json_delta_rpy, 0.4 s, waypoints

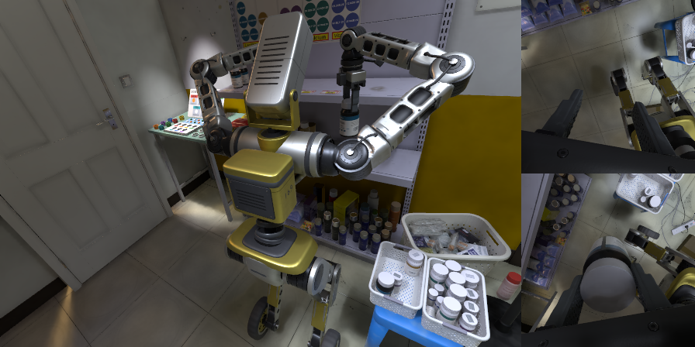R 341 -137 1141, 0 0 -100, -80 -60 0, 56. L 340 134 1141, 0 0 -100, -53 -85 0, 62. Base. Camera -525 -350 1448, 68 51 -53, 52 -84 -15

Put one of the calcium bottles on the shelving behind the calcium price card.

{"right": {"position": {"x": -0.2, "y": 0.0, "z": 0.7}, "grip": 0.43}, "left": {"position": {"x": -0.1, "y": -0.2, "z": 0.0}}, "base": {"forward": 0.0, "left": 0.0, "turn_left": -9.0}}
